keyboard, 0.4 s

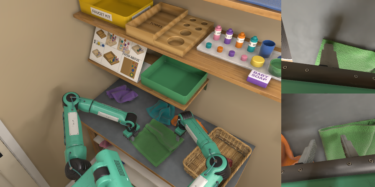R 218 1311 883, -5 100 4, -70 0 -71, 58. L -102 1346 892, 0 100 -1, 71 1 70, 0. Base. Camera 1362, -3 71 70, 100 4 0

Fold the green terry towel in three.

L> a5 s6
